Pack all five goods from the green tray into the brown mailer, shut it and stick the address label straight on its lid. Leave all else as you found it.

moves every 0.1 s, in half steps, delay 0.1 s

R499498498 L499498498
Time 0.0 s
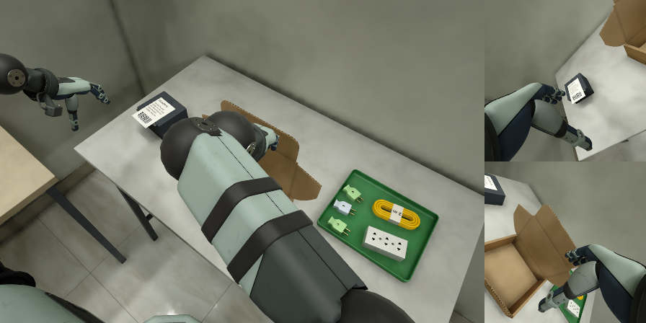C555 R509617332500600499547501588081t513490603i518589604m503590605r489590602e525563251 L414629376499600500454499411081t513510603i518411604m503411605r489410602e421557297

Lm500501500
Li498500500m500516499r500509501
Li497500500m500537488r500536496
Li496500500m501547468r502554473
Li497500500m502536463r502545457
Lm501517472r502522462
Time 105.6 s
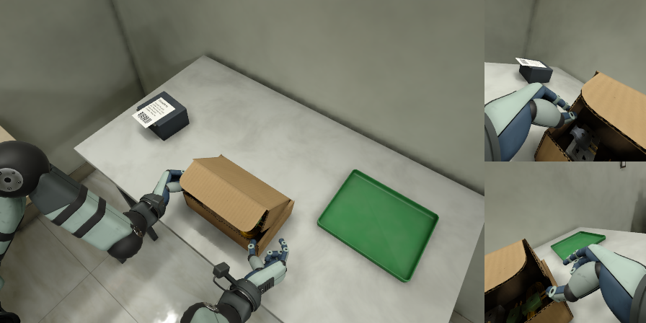C555 R518666309496539592600500505033t513508604i512571605m505536562r492534555e505593232 L472667355588531537539500408000t514467605i514456605m506462553r492463547e414600316

R517478482488474496500
R513474487484472494500
R512468492480470492500
R506464498478472488500
R499462506477474487500
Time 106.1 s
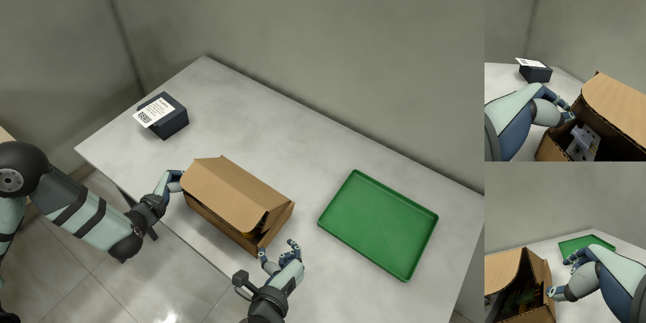C555 R522659305476553582595497530033t513508604i512571605m505536562r492534555e518599202 L473667355588531537539500408000t514466604i514456605m506462553r492463547e414600316

R494462513474476483500 Lt500484493i503516493
R492460517476478482500
R491460518476478482500
R489462519474478483500
R486464522474478483500
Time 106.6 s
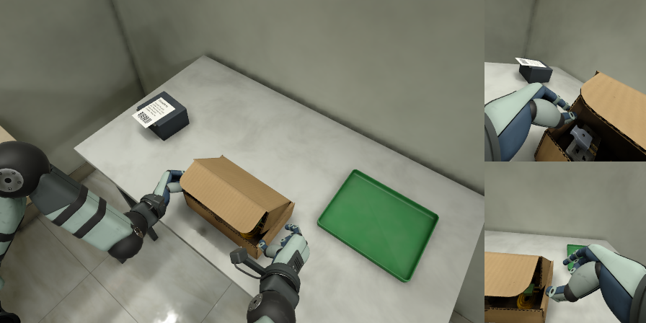C555 R521650309470573561585492552033t513508604i512571605m505536562r492534555e511592200 L473667355588531537539500408000t514468605i514456605m506462553r492463547e414600316

R483466526476478482500
R480472528476478482500
R477476530475478481500
R475480531476478482500
R470484534476478482500
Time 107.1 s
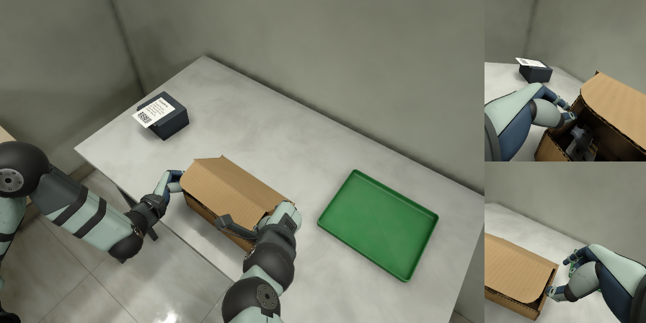C555 R516642316474591532569494572033t513508604i512571605m505536562r492534555e499584214 L473667355588531537539500408000t514468605i514456605m506462553r492463547e414600316

R466490539476478482500
R463494542476478482500
R461498543476478482500
R460500544476478482500
R456504546476478482500
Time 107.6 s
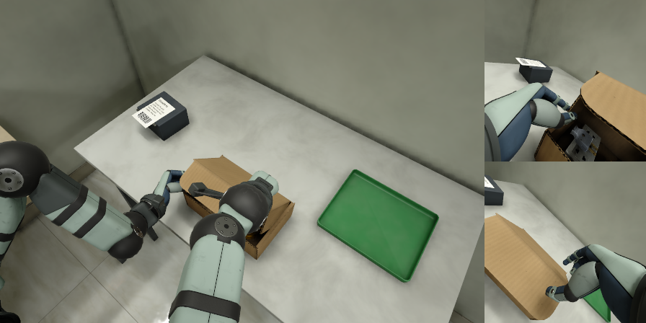C555 R508641326485598508553501585033t513508604i512571605m505536562r492534555e489582228 L473667355588531537539500408000t514468605i514456605m506462553r492463547e414600316

R456510542477480487500
R459524532481486493500
R467536522486494500500
R476534511491498504500
R484526506495500503500
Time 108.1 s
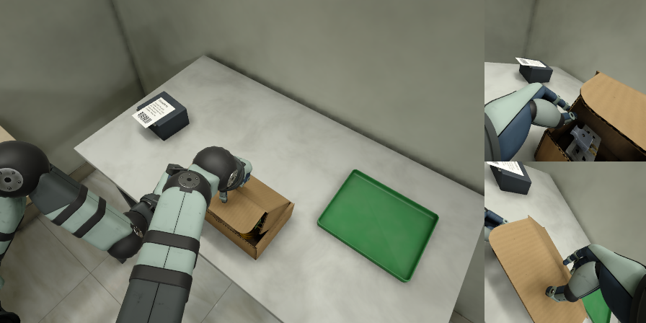C555 R497647335492599488542514590033t513508604i512571605m505536562r492534555e479587245 L472667355588531537539500408000t514468605i514456605m506462553r492463547e414600316

R491512501499500503500
hold
Ri501499500
hold
Rt500501500
Lt500482492i502515493
Rt501502500i501498500
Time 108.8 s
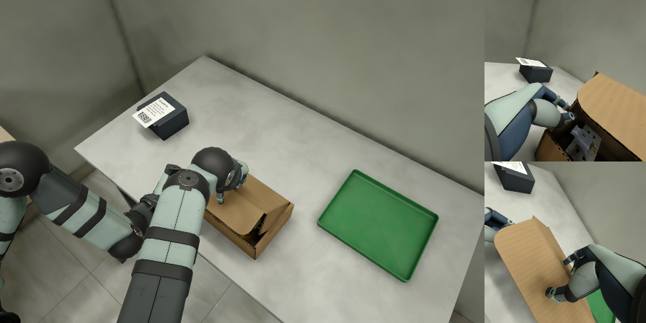C555 R496649335491599487542515590034t512507604i512571605m505536562r492534555e479588247 L472668355587531537539500408000t513468605i514456605m506462553r492463547e414600316

hold
Rt501502501
R499502496 Lt499486495i497511495
R504504495500506500500i501498501 Lt499495499i498504499
R508506494500512500500t500503500i501498501 Lt500501500i501500500e503494493
